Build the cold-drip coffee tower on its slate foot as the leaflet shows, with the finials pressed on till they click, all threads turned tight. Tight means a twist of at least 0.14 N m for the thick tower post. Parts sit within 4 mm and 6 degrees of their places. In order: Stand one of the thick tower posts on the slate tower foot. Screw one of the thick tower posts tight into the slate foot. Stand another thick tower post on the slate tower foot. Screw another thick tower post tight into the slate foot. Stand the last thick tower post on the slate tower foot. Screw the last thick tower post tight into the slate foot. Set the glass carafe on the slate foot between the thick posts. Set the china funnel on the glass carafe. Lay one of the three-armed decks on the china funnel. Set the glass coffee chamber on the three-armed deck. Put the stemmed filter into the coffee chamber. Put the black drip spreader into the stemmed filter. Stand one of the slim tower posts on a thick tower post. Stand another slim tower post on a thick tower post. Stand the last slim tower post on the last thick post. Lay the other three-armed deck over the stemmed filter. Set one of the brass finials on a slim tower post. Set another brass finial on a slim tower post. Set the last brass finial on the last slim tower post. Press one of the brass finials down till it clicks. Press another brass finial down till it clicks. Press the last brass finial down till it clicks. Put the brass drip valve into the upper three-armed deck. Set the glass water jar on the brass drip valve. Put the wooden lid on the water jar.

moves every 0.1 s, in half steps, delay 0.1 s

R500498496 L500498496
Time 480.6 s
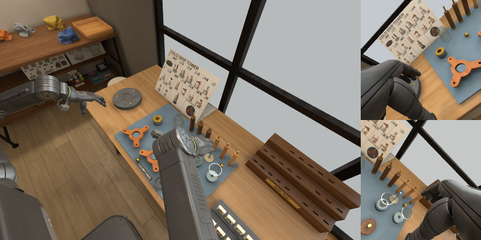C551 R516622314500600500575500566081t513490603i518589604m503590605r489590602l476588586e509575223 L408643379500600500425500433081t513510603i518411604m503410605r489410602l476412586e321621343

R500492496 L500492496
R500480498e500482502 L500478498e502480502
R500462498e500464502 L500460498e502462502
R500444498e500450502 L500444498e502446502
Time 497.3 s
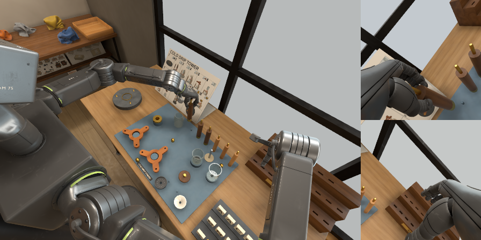C551 R578620315500600500566500575081t513490603i518589604m503590605r489590602l476588586e528591232 L516647399500600501410500457019t513477604i520445605m505445605r492465548l482466543e420607404

L401444579500480502500e415470543
L397458583500478502500e411464539
Re502496504 L393472586498478502500e404464533
L391480586498478500500e402474529
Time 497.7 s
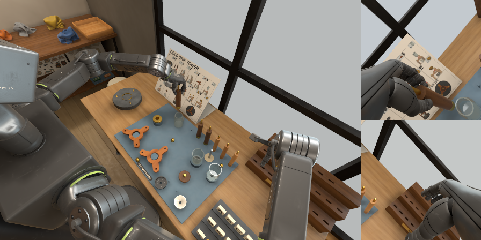C551 R578620315500600500566500575081t513490603i518589604m503590605r489590602l476588586e528591232 L500639413500600501416500446019t513477604i520445605m505445605r491464547l482465543e404601411

L389488588500478500500e402486521
L389492590500476500500e404498517
Re500496502 L389498590500476502500e408502509
L391502588500478502500e414504505
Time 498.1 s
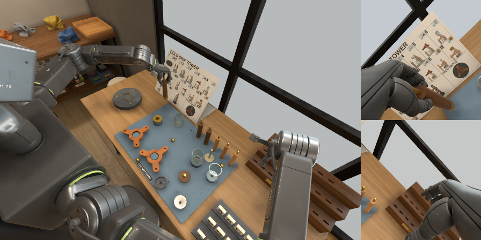C551 R578620315500600500566500575081t513490603i518589604m503590605r489590602l476588586e528590232 L481637428500600500424500435019t513477604i520446605m505445605r491464547l482465543e387599415

L391508586500478502500e416504499
L393510586500478500500e416504495
L393514586500478500500
L393518586500478500500
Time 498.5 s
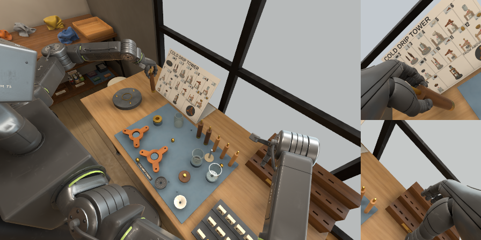C551 R578620315500600500566500575081t513490603i518589604m503590605r489590602l476588586e528590232 L460640445500600500435500424019t513477604i520446605m505445605r491464547l482465543e371600414

L393524586500478502500
L395528583500478502500
L397534581500478500500
L397540581502478500500
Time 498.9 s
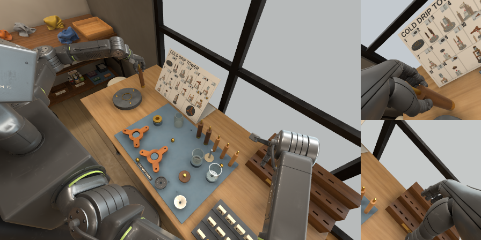C551 R578620315500600500566500575081t513490603i518589604m503590605r489590602l476588586e528590232 L444644458500600499444499417019t513477604i520446605m505445605r491464547l482465543e360603412

L401552577502478500500
L411558569502480502500
L435562551500486500500
L458556531500490500500
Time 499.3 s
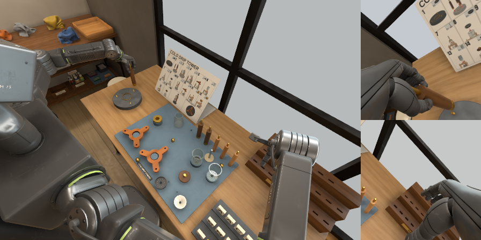C551 R578620315500600500566500575081t513490603i518589604m503590605r489590602l476588586e528590232 L429654471500600500454499411019t513477604i520446605m504445605r491464547l482465543e354606410

L480538512
L492516504502498500500
hold
L498498498
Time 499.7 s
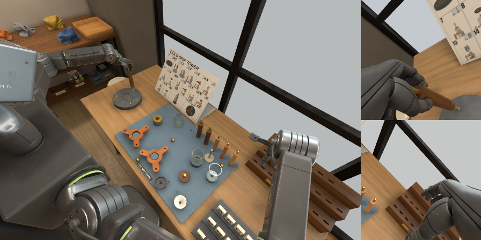C551 R578620315500600500566500575081t513490603i518589604m503590605r489590602l476588586e528590232 L427659473500600500456500410019t513477604i520446605m504445605r491464547l482465543e354607409

hold
hold
L500500494
L502502490
L502504488
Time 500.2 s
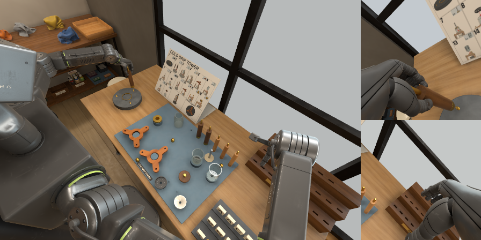C551 R578620315500600500566500575081t513490603i518589604m503590605r489590602l476588586e528590232 L427660473500600500456500410019t513477604i520446605m504445605r491464547l482465543e354607409

L502504486
L502504486
L502504486
L500504490
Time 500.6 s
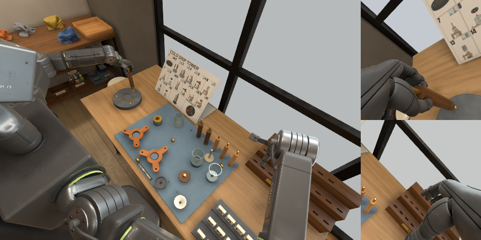C551 R578620315500600500566500575081t513490603i518589604m503590605r489590602l476588586e528590232 L427661471500600500456500410019t513477604i520446605m504445605r491464547l482465543e353608409

L500506494
L498508498
L498510498
L498510498
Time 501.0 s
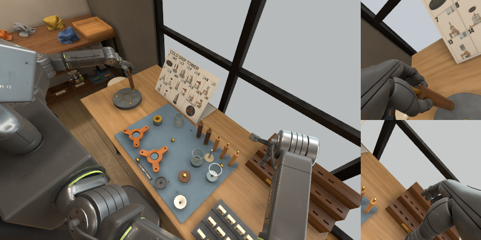C551 R578620315500600500566500575081t513490603i518589604m503590605r489590602l476588586e528590232 L427662470500600500456500410019t513477604i520446605m504445605r491464547l482465543e353608409

L500510498
L500512498
L500512498
L500512498
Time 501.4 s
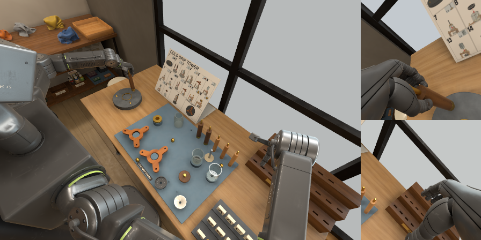C551 R578620315500600500566500575081t513490603i518589604m503590605r489590602l476588586e528590232 L427665470500600500456500410019t513477604i520446605m504445605r491464547l482465543e353609409

L500510498t500486496i498507499m501507498
L498496498
hold
hold
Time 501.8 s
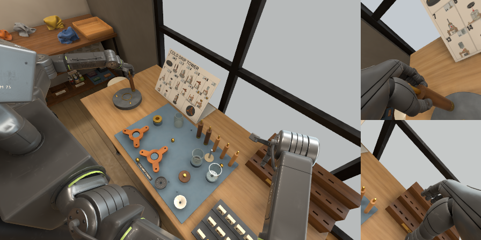C551 R578620315500600500566500575081t513490603i518589604m503590605r489590602l476588586e528590232 L428665470500600500456500410019t513476604i519445606m506444606r491464547l482465543e354609409

hold
hold
hold
L496498498500518500500
L496498498500540500500t500488497
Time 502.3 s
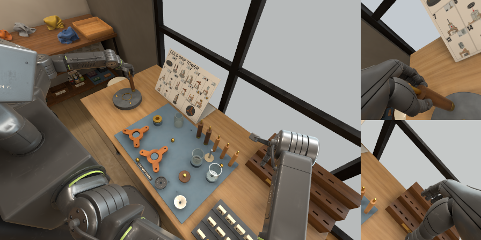C551 R578620315500600500566500575081t513490603i518589604m503590605r489590602l476588586e528590232 L428665470500600500455500411019t513476604i519445606m506445606r491464547l482465543e353609409

L496500498498572500500
L496500498498594500500i499507498m500507497
L496500500500608500500t499489497
L498498500500614500500t499490497
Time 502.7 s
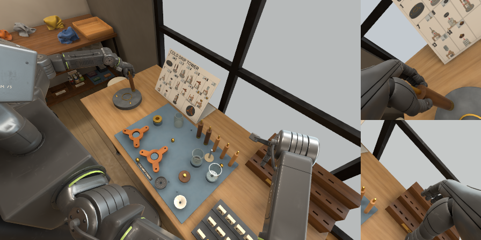C551 R578620315500600500566500575081t513490603i518589604m503590605r489590602l476588586e528590232 L427665470499600499422498437019t513476604i519445606m506444606r491464547l482465543e353610409

L498498500500616498500
L500498500500616498500
L500498498500608496500t499488497
L500500498500592498500e622500520
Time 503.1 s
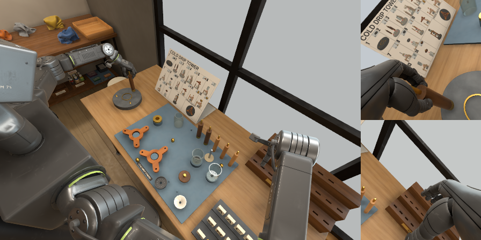C551 R578620315500600500566500575081t513490603i518589604m503590605r489590602l476588586e528590232 L427665470498600500400498501019t513477604i520445605m506445605r491464547l482465543e367614412

L500498496498560498500t499487496i499508497m500508497
L498498498500530500500
L498498498i499507498m500507498
Lt500485495i499507498
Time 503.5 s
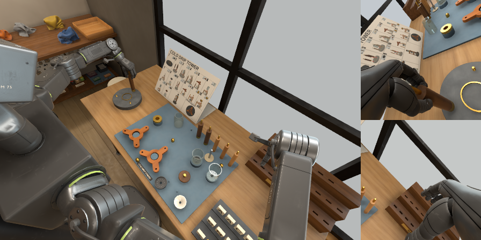C551 R578620315500600500566500575081t513490603i518589604m503590605r489590602l476588586e528590232 L428665470500600500406500534019t513477604i520445605m506445605r491464547l482465543e377613414

Lt500484495i499508498m499508497
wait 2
L500498496
L502498496
hold
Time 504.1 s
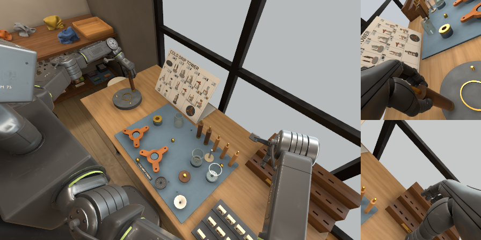C551 R578620315500600500566500575081t513490603i518589604m503590605r489590602l476588586e528590232 L427665470500600500406499535019t513476604i520445605m505445605r491464547l482465543e377613414

hold
hold
L500498496500498500500t500492498i499504499m500504499
L500498496500492500500t500499500i500499500m500499500
L500498496500478500500t500501500
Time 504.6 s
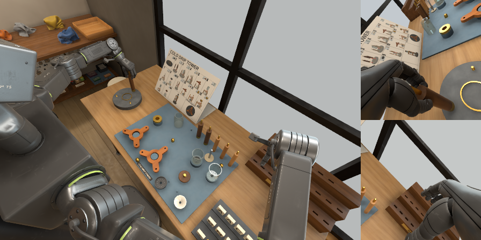C551 R578620315500600500566500575081t513490603i518589604m503590605r489590602l476588586e528590232 L428665470499600500406499533020t513478604i520446605m505445605r491464547l482465543e377613414

L500498496500460500500t500501500i500498500m500498500
L498498496500432500500t500501500i500497500m500497500
L498500496500406500500t501501500i500497500m500497500e400484479
L496498496502388498500t501501499i500497500m500497500
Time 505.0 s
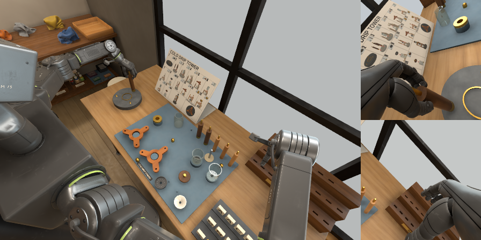C551 R578620315500600500566500575081t513490603i518589604m503590605r489590602l476588586e528590232 L428666470498600500400498498026t513481605i520443605m505442605r491464547l482465543e364612412

L498498496502380496500t500501500m500498500r500500501l500500501
L500498494502380496500r501503503l501502503
L502498496502380496500i500499500r500501505l500501503
L504496496502380496500r500501503l501502503
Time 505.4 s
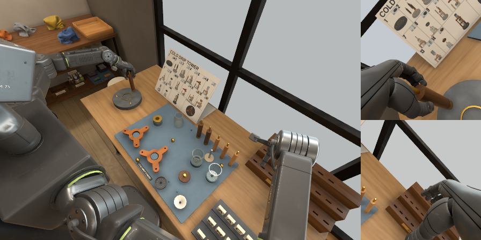C551 R578620315500600500566500575081t513490603i518589604m503590605r489590602l476588586e528590232 L428666469498600499426498433029t513482605i520441605m505440605r492466550l482466545e353608409

L502496500504380498500r500500502l501501502
L500496500504378500500r500500502l501501502e548500517
L500496502504380500500
L500496500504386500500r500500502l500500501e580500523
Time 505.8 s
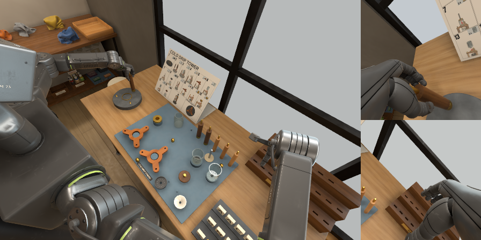C551 R578620315500600500566500575081t513490603i518589604m503590605r489590602l476588586e528590232 L428665469501600499498499400029t513482605i520440605m505439605r492466553l482467548e359608411

L500498498502394502500l500500501e590482523
Re502498504 L502502496500396502500e610434520
Re502502504 L500502496498392504500e636402514
L494492502500398504500e638402502
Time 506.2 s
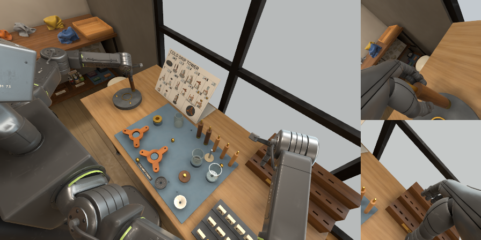C551 R578620315500600500566500575081t513490603i518589604m503590605r489590602l476588586e528590232 L429667469501600499557498418032t513482605i520439605m505436606r492466554l482467549e376600414

L492486504502418504500m500504499e616430492
L492484502504446502500m500505499e576460491
L494488500502472502500e544482493
hold
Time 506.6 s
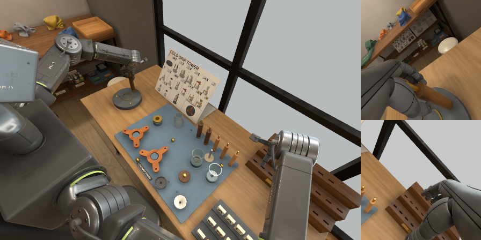C551 R578620315500600500566500575081t513490603i518589604m503590605r489590602l476588586e528591232 L428665469500600501579500439029t513482605i520440605m505441605r492466554l482467549e390590413

hold
Lm500499500
hold
Lt500495500i500504500m500505500r500500502l500500501
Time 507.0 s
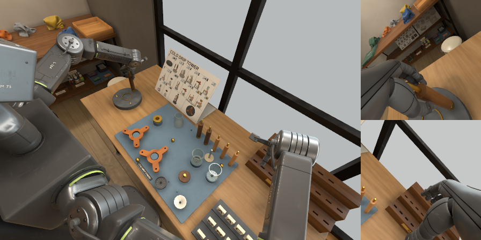C551 R578620315500600500566500575081t513490603i518589604m503590605r489590602l476588586e528591232 L428665469500600500580500440029t513482605i520440605m505440605r492466554l482467549e391590413

Lm500505500
L498498498500504500500t500494500i500499500m500502500r500500501l500500501
L500500498500508500500t500496499i499501500m500501499
L500500498500518500500t501491497i499505499m500505498r500500498l500499499
